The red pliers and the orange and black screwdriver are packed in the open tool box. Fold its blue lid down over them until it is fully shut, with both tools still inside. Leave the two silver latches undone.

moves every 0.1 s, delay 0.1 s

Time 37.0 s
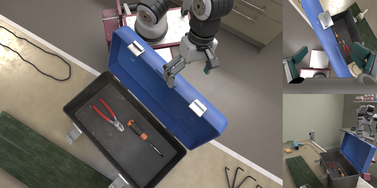C576 R536674304494593462407482469120e504627406

R487539487
R484524485501501499500e485503484
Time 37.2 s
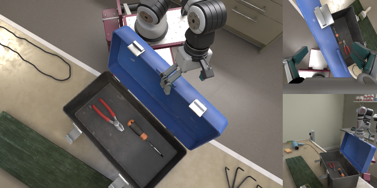C576 R534681302494593464407482468120e504627405

R482504483500501497500e477505482
R480495482500501496500e476505482
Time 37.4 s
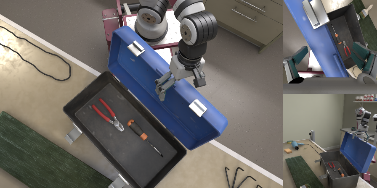C576 R531685299495593465406483469120e501627402

R477495480500502495500e476506482
R473494475500503492500e469510477
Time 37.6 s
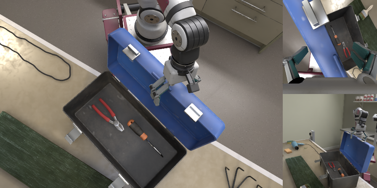C576 R527684295498594465406487469120e496628398

R469494470501504489500e458517469
R466495466502505486500e447526461
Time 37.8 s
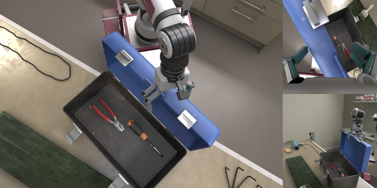C576 R520683287506594466404496472120e484632389

R466498465503505484500e442536456
R466503466504506483500e444544454
